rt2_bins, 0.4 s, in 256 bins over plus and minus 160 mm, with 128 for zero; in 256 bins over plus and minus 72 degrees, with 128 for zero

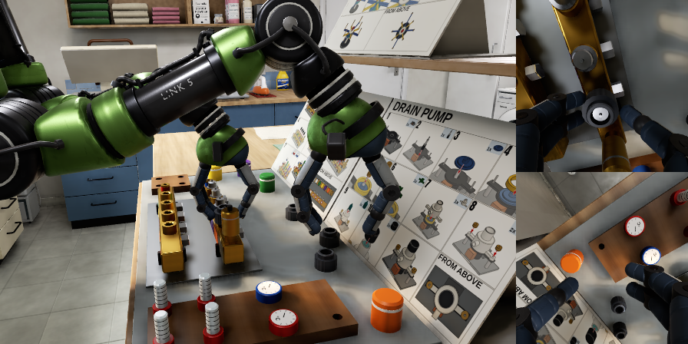R 618 -321 164, 0 0 -100, -88 47 0, 50, tips 0 -34 145, 12 33 147, -12 33 146. L 510 -71 94, 0 0 -100, 93 -37 0, 36, tips 0 28 145, 12 -26 147, -12 -25 147. Base. Camera 404 -755 377, 23 93 -30, 97 -25 -2

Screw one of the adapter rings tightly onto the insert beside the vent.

0 128 128 128 128 128 128 154 128 128 128 128 128 128 128 128 128 128 129 128 128 128 159 180 128 128 128 128 128 128 128 127 128 128 128 128
